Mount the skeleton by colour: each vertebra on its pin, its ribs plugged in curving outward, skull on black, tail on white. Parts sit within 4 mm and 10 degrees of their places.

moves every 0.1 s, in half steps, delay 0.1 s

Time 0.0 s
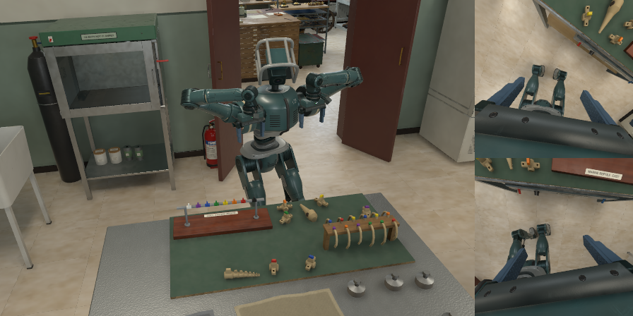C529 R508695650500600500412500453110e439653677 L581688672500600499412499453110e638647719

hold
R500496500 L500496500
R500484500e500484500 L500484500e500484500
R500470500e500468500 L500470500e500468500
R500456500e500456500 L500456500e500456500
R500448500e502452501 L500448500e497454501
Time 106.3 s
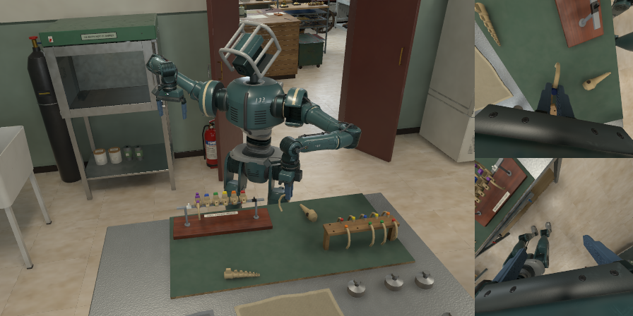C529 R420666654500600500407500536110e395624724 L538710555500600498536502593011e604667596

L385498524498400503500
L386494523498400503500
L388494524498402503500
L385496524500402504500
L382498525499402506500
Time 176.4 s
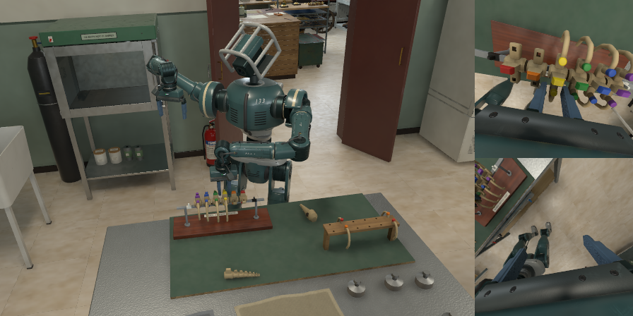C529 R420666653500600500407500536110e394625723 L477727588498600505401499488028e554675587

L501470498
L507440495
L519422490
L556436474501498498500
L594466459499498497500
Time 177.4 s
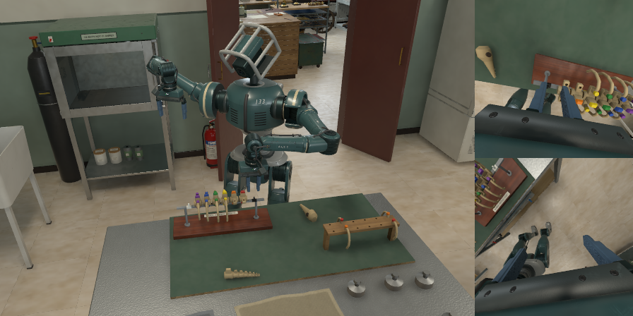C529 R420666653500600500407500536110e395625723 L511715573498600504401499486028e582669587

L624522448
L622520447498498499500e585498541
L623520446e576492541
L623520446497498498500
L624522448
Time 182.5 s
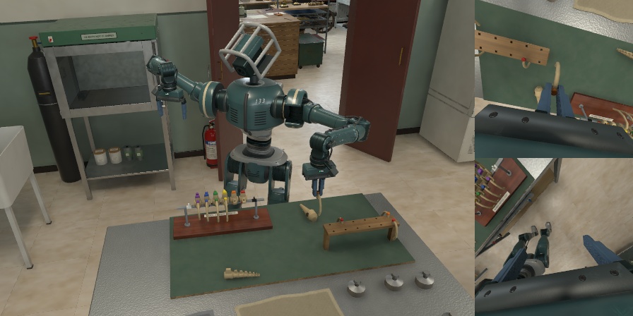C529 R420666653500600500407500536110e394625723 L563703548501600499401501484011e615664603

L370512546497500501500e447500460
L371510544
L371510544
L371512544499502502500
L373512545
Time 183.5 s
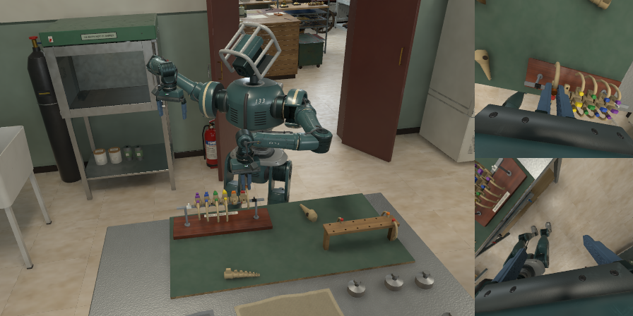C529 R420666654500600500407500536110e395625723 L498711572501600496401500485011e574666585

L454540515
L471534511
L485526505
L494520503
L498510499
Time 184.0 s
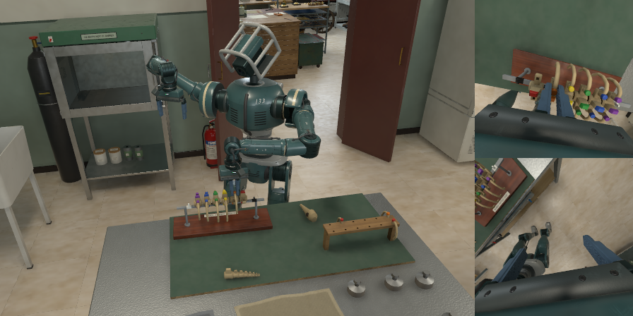C529 R420666653500600500407500536110e395625723 L488720575501600496401500485011e563671585

L500504500
hold
L500500500
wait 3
L500502500500502500500
L500506500
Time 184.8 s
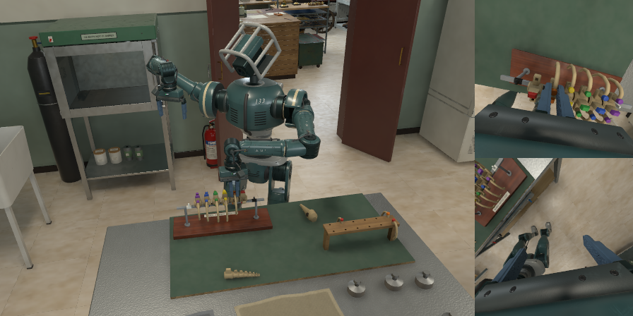C529 R420666653500600500407500536110e395625723 L488721575501600496401500485011e563672585

L500510500500502500500
L500510500
L500510500
L500510500
L500510500
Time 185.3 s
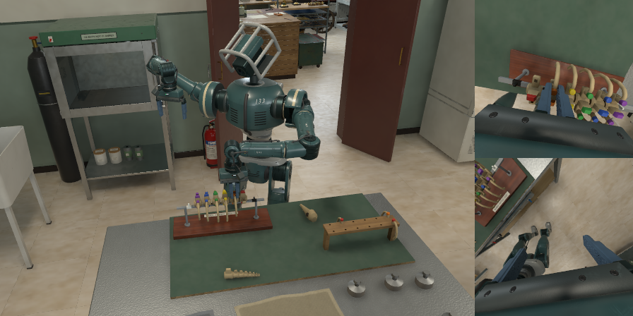C529 R420666653500600500407500536110e395625723 L488723575501600496401500486011e563673585

L501510498
L501510498
L500510500
L500510500
L500510500
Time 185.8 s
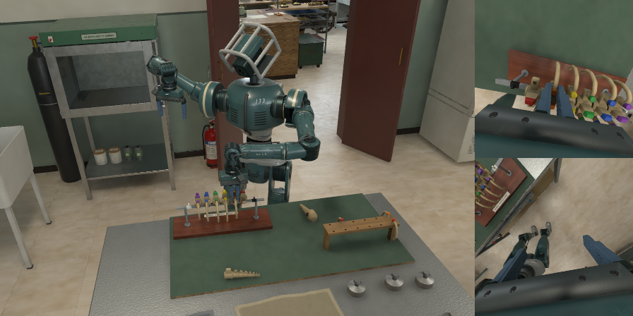C529 R420666654500600500407500536110e395625723 L488726575501600496401500486011e563674586

L500508500
L500506500
hold
hold
L500500500
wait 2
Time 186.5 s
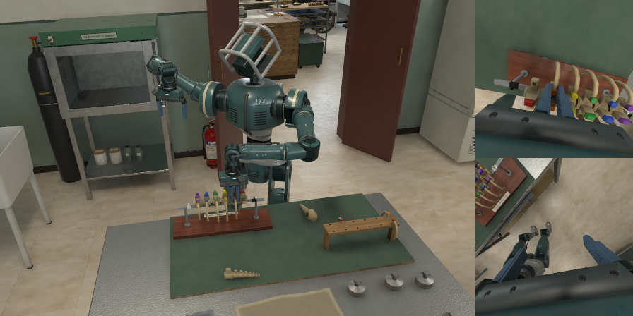C529 R420666654500600500407500536110e395625723 L488727575501600496401500486011e563675586

hold
hold
hold
L500500500500500500517
hold
hold
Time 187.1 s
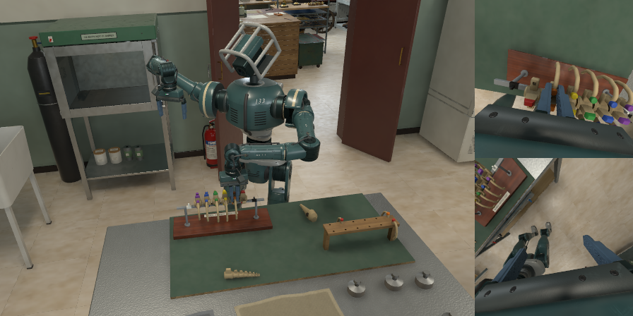C529 R420666653500600500407500536110e395625723 L488727575501600496401500486013e563675586

hold
hold
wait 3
L501488498
L503470499
L511442497
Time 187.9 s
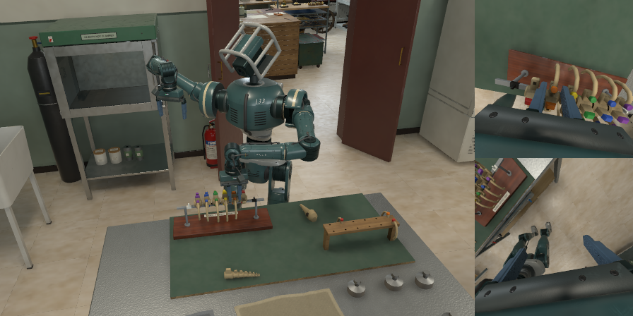C529 R420666653500600500407500536110e395625723 L488725575501600496401500486028e563674586

L527428497
L567444492
L605474486
L627498483e623500519
L631510485e619500529
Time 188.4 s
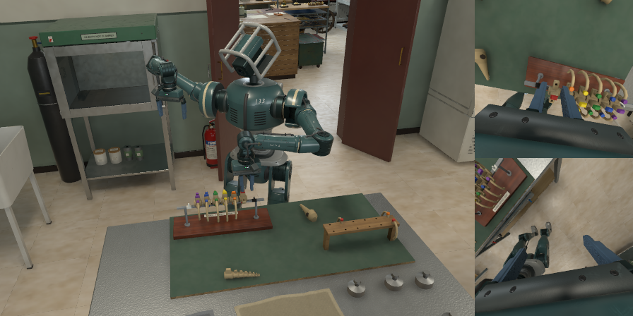C529 R420666653500600500407500536110e394625724 L505713573500600495401500486028e575669586

L631516485503500499500e616498538
L629516484
L629516484
L629514484
L629516484503498499500
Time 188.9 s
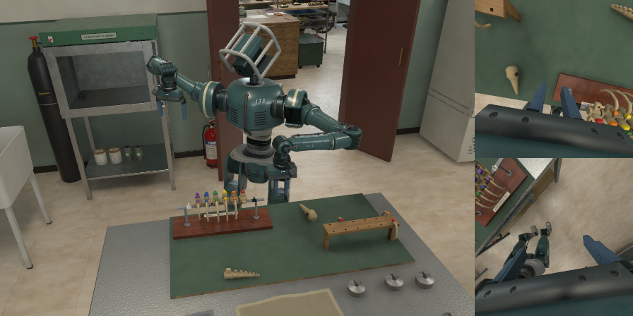C529 R420666653500600500407500536110e394625724 L539717568500600497401500486028e606669597

L629516484
L629514484
L629514484
L629514484
L629516484
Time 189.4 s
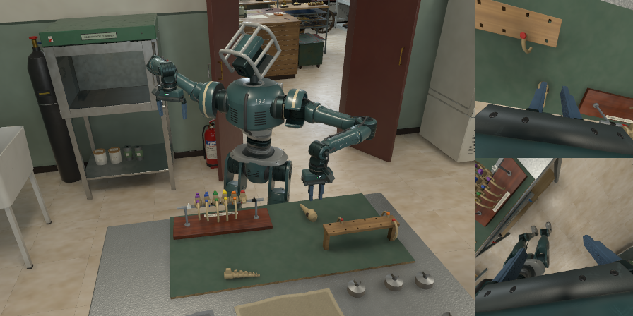C529 R420666654500600500407500536110e394625724 L572721564500600498401500485028e626668615

L630516482502498501500
L630516482
L630514482
L629514484501500498500
L626514484
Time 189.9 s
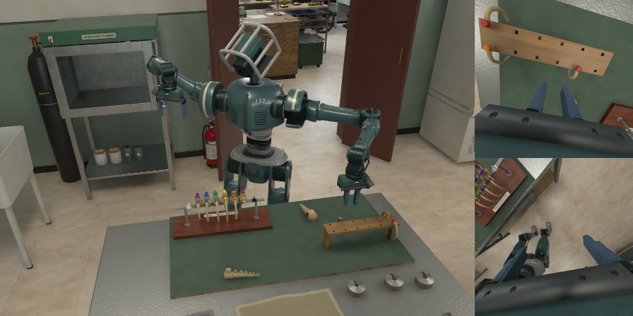C529 R420666653500600500407500536110e394625724 L606725559499600499401499484028e635665629

L622514484
L605512486
L584510490
L561508491
L545506493501500498500
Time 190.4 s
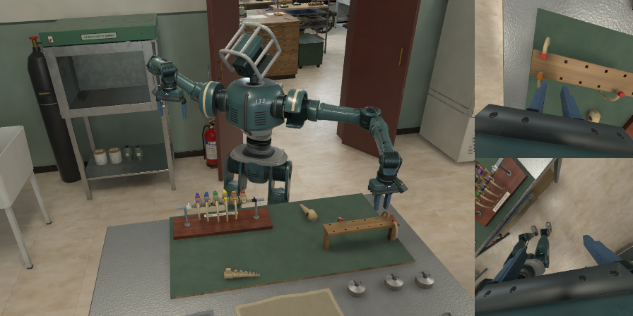C529 R420666653500600500407500536110e394625724 L633728556499600499401499484028e636664631

L530504496
L518502496
L510500499
L505500499
hold
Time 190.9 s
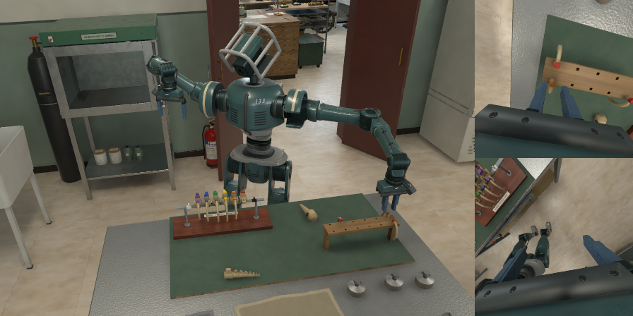C529 R420666653500600500407500536110e395625724 L639729555500600500401500484028e636665630

hold
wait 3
L501508503
L501516503
L501526503
L501532503
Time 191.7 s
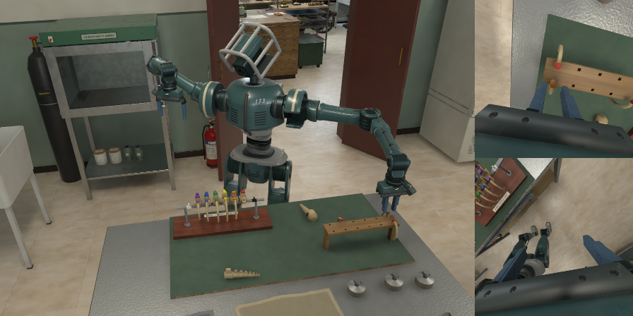C529 R420666653500600500407500536110e395625723 L640731555500600500401500484028e636665630

L501530503
L500522500
L500512500
hold
hold
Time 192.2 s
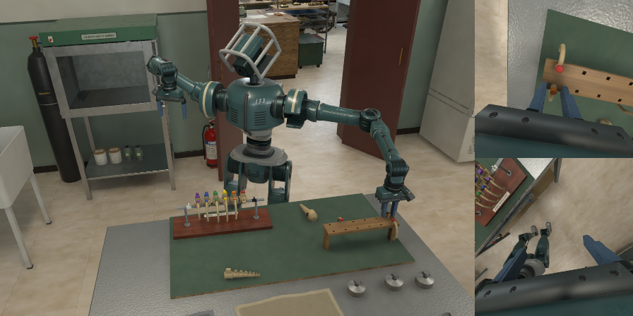C529 R420666653500600500407500536110e395625723 L640737555500600500401500484028e635666629

L500498500500500500472
hold
hold
hold
hold
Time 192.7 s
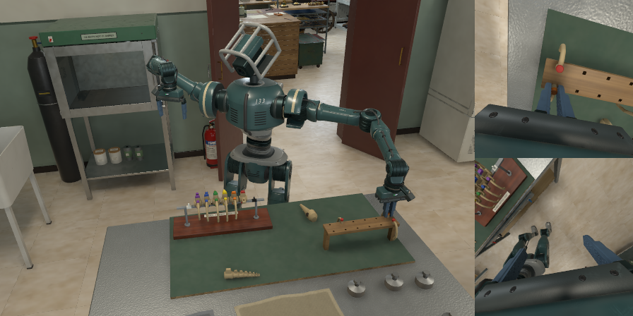C529 R420666653500600500407500536110e395625723 L640737555500600500401500484012e635666629

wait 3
L500488500
L500472500
L497444501
L487424502
L453428510
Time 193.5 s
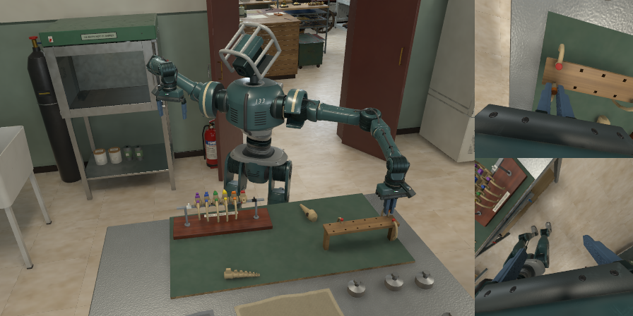C529 R420666653500600500407500536110e395625723 L640731555500600500401500484011e636665630

L411446519502500501500
L386464523
L376476524
L375482526
L372482526502502504500
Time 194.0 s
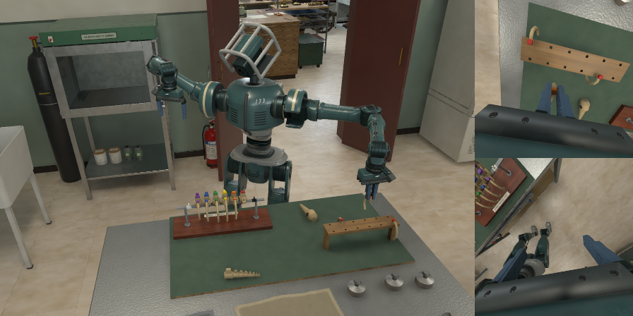C529 R420666654500600500407500536110e395625723 L618718560500600500401500484011e637663633

L372482526
L372482526
L375482526
L375482526502502501500
L375482526503502502500e460514436
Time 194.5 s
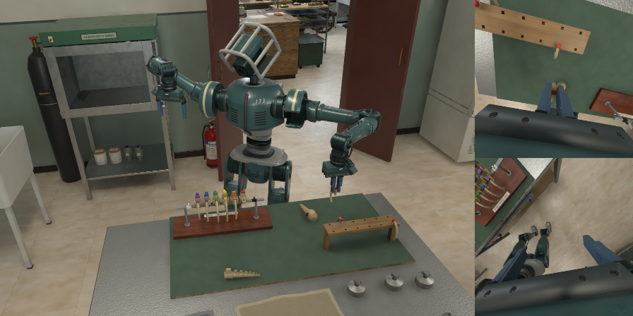C529 R420666653500600500407500536110e395625723 L585713567499600501401499485011e633666625

L375482526e450508430
L375482526
L375482526501502503500
L373482525
L375482526502502501500
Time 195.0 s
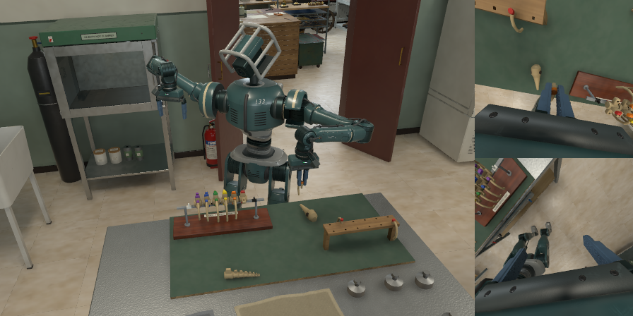C529 R420666653500600500407500536110e395625723 L553708574499600502401499486011e619669607

L375482526
L375480526503500502500e404488443
L376482524e397474451
L376482524501502503500e395470459
L375484526
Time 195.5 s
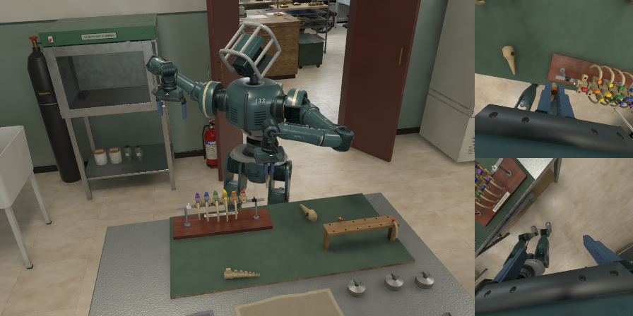C529 R420666653500600500407500536110e394624723 L520703581498600504401499487011e593667590

L378490525e388472478
L390518523501500503500e404484487
L409550519e421506494
L440568512
L472570505
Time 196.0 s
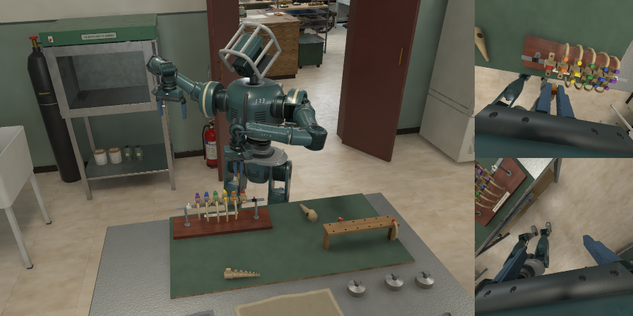C529 R420666654500600500407500536110e395625723 L491705587497600505401498488011e567663585

L493558501
L497546501
L499530502
L500520500
L501510498
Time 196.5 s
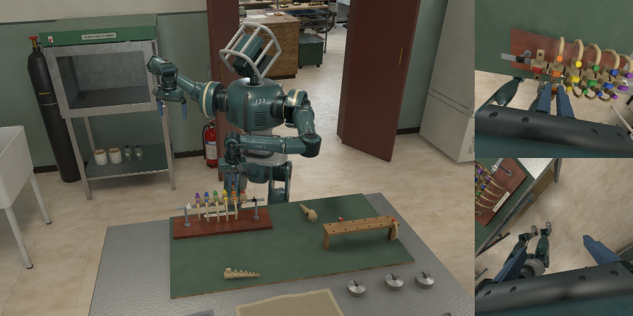C529 R420666653500600500407500536110e395625724 L486719588497600504401497488011e564670585

L501506498
hold
hold
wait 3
L499500502
L499502506501500498500
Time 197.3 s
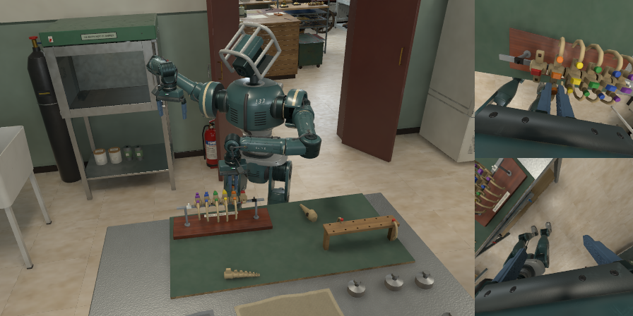C529 R420666653500600500407500536110e395625724 L487720588497600505401497488011e564671585

L499504506
L500508504
L502510501
L500512500
L500512500
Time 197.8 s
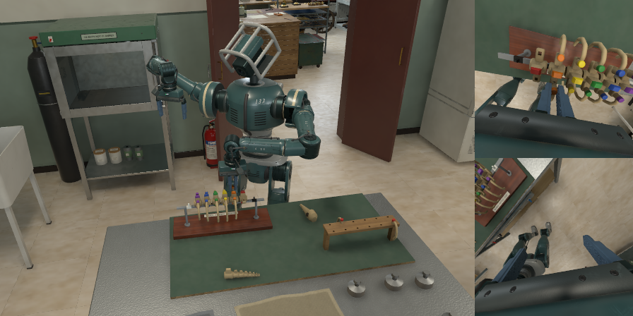C529 R420666653500600500407500536110e395625724 L487722589497600505401498488011e563672585

L500510500
L500510500
L500510500
L500512500
L500512500
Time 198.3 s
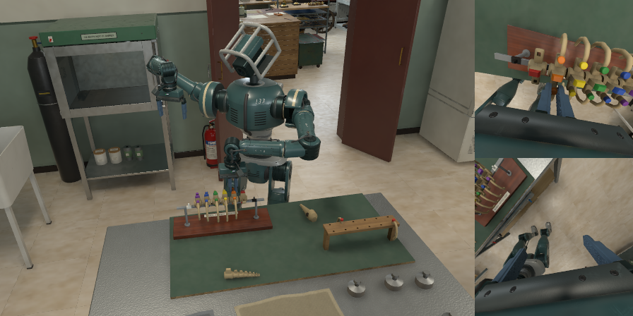C529 R420666654500600500407500536110e395625724 L486725589497600505401498488011e563673586

L502510501
L500510500
L500508500
hold
hold
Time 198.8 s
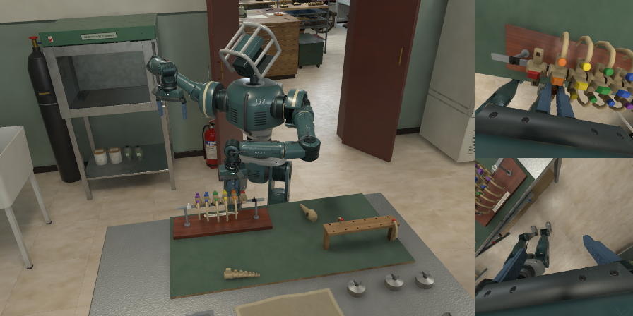C529 R420666654500600500407500536110e395625724 L487727589497600505401498488011e563675586

L500500500
hold
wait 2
L500500500500500500517
hold
hold
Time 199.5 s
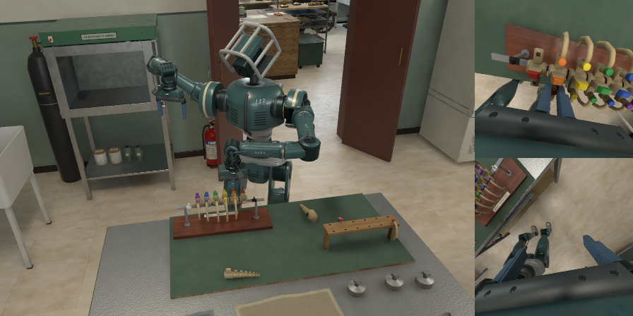C529 R420666653500600500407500536110e395625724 L487727589497600505401498488016e563675586

hold
hold
hold
L500490500
L501476498
L509448496
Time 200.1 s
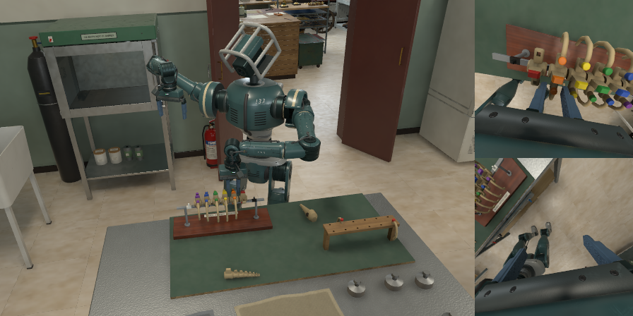C529 R420666653500600500407500536110e395625724 L487725589497600505401498488028e563674586

L523430492
L560442484498498499500
L597470475
L619494469
L623508466e619498526
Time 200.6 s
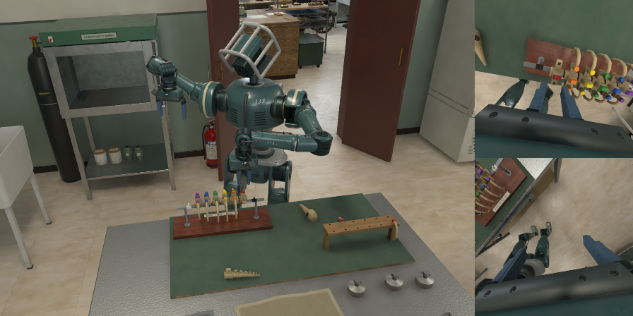C529 R420666654500600500407500536110e395625723 L501713585498600504401498487028e574669586

L623514466
L623514466499498497500
L623514466
L623512466
L623514466498500499500
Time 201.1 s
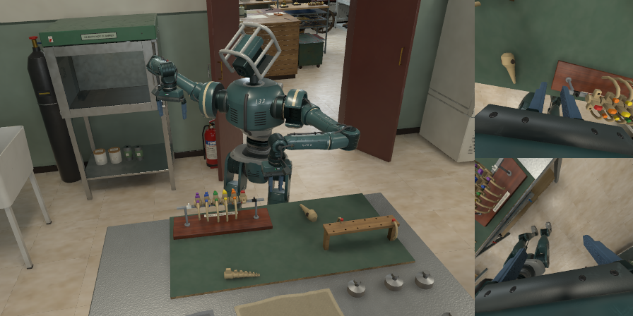C529 R420666653500600500407500536110e395625724 L533717576498600504401499486028e603669595

L623514466
L623514466499498497500
L623514466
L623514466498498499500
L623514466
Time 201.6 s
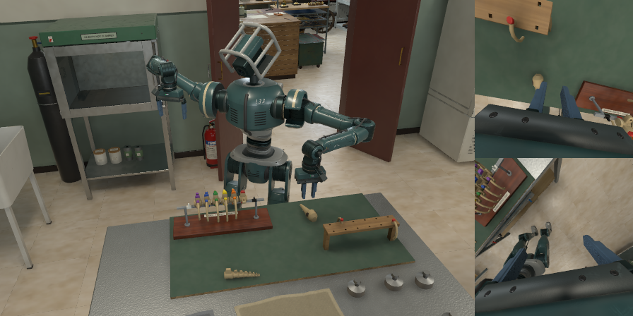C529 R420666653500600500407500536110e395625724 L565720567499600503401499485028e623669611

L623512466497500498500
L623514466
L624514465499498497500
L623514466
L623512466498498499500
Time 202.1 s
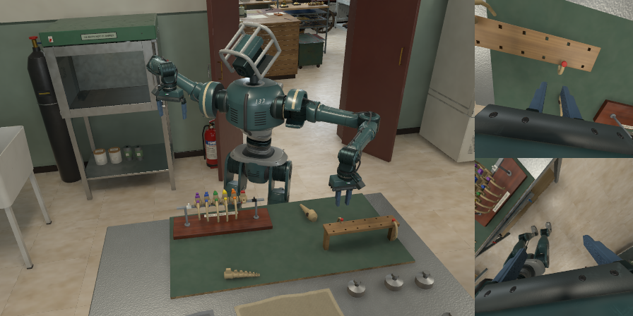C529 R420666654500600500407500536110e395625724 L598724558499600502401500484028e632667623

L623512466
L620512467497500498500
L615514469
L596512472
L577508477e490502478
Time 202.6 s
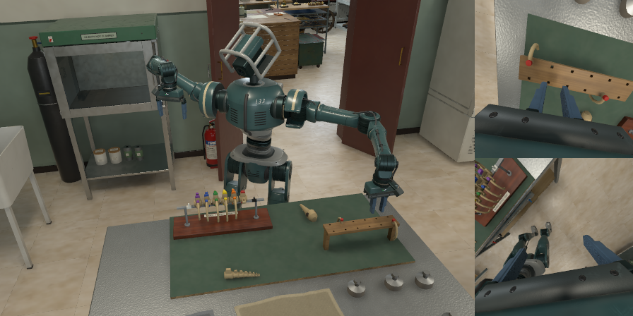C529 R420666654500600500407500536110e395625724 L629727549499600500401500484028e633667625

L557506482e490498481
L540504486
L527504490
L519502495499498497500
hold
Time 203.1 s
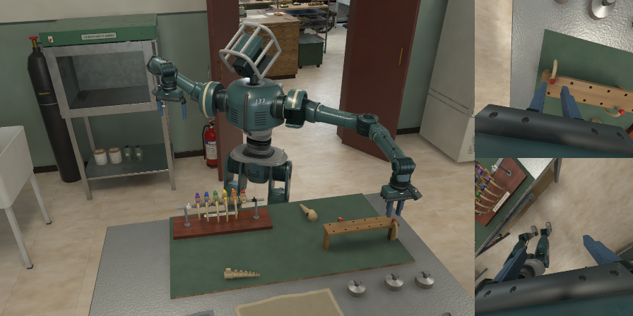C529 R420666653500600500407500536110e395625724 L641729546500600500401500484028e630667620

L503500499
L501500498500500500500
hold
hold
hold
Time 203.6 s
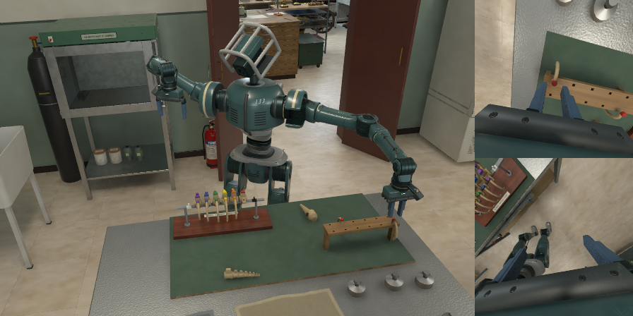C529 R420666653500600500407500536110e395625724 L642729545500600500401500483028e630667620

hold
L500508500
L500518500
L500528500
L498534499
L498532499
L500522500
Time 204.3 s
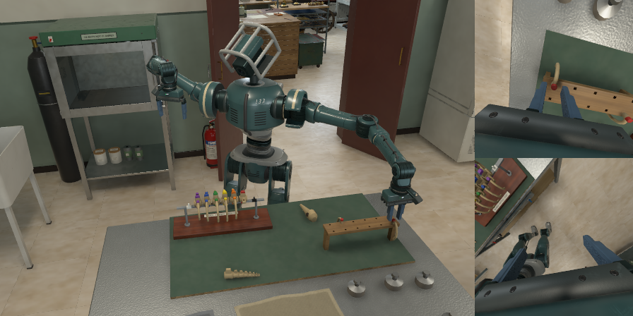C529 R420666653500600500407500536110e395625724 L642734545500600500401500483028e629669619

L502510501
L500504500
hold
L498500499500500500472
hold
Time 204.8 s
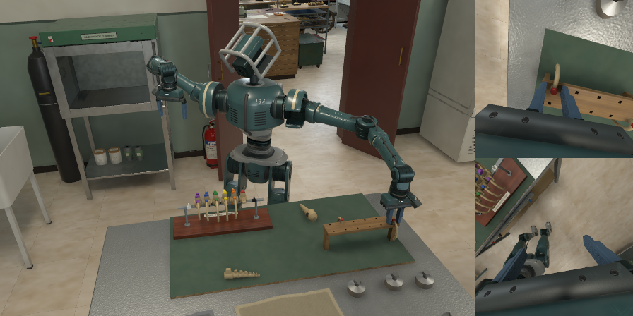C529 R420666654500600500407500536110e395625724 L642737545500600500401500483028e629669618

hold
hold
hold
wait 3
L500488500
L500470500
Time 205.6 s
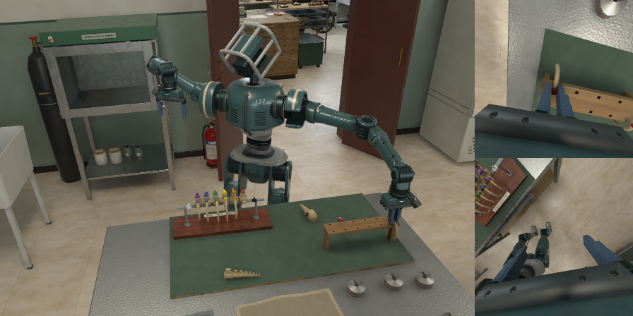C529 R420666653500600500407500536110e395625724 L641737545500600500401500483011e629669618

L498442499
L495420501
L479400504
L458394509
L427408516
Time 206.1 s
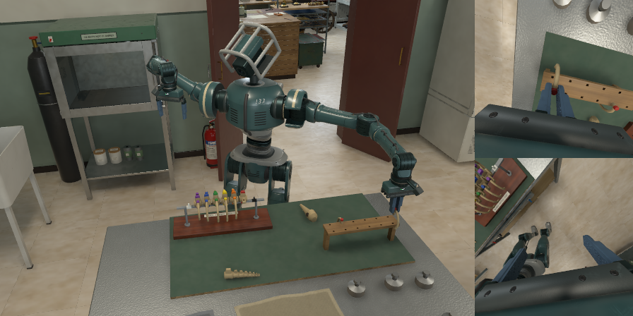C529 R420666653500600500407500536110e395625723 L640721545500600499401500483011e631666621

L403432521500500500500
L387464525
L379488528499502502500
L374504527
L372510526
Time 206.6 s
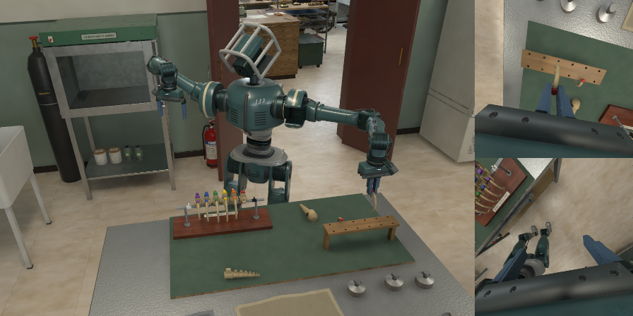C529 R420666654500600500407500536110e395625723 L615705551501600498401501484011e633664624

L370514527499500502500
Re500500500 L371514528e482498471
L371512528499502502500
L374510527
L376512528
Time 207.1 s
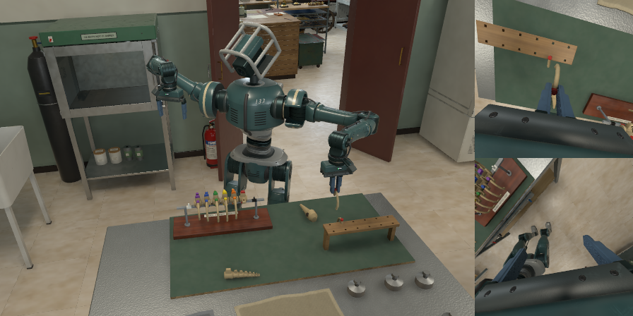C529 R420666654500600500407500536110e395625723 L582708558501600497401501484011e629664618

L375510526497500501500
L375510526
Re500500500 L374510527e433502439
L374510527500502500500e423502438
L375510526e415504440
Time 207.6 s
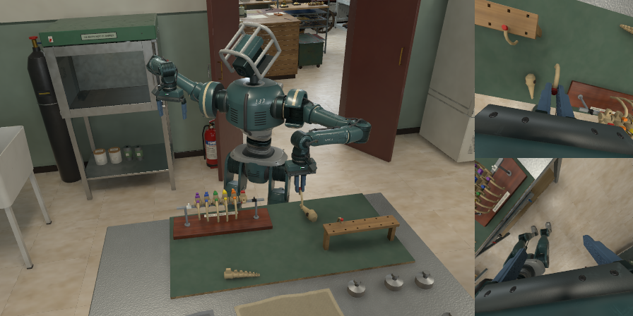C529 R420666653500600500407500536110e395625724 L550710565501600496401501485011e615666603

L377510527497502501500e407504445
L377510527
L379512526
L385516524
L404522519
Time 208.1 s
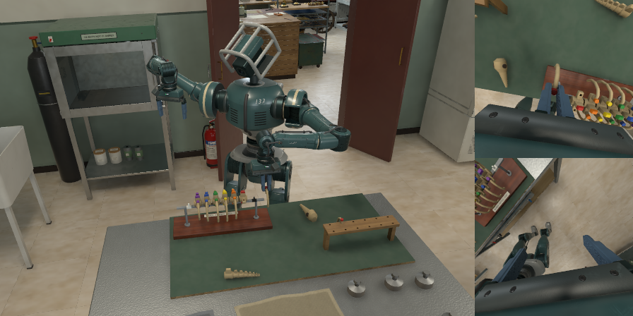C529 R420666654500600500407500536110e395625724 L517713573502600494401501486011e590668589

L427526516
L449526513
L466522508
L480516503
L490514501498500499500
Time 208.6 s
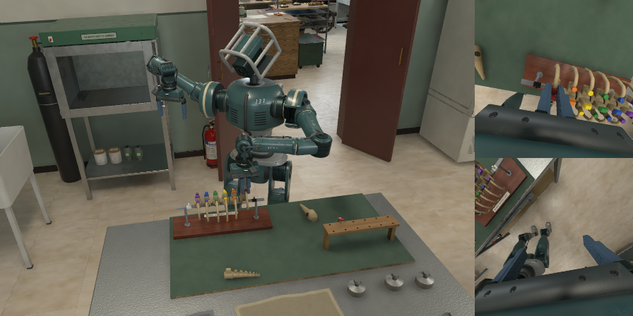C529 R420666653500600500407500536110e395625724 L499719577501600494401501486011e573671586

L497508501
L499504502
Le503492499
hold
hold
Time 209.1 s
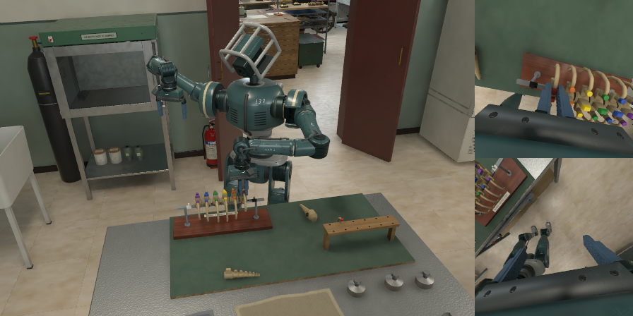C529 R420666653500600500407500536110e395625724 L498721577502600494401501486011e572672586

hold
hold
L501502498
L501506498502500501500
L498510499
L498510499
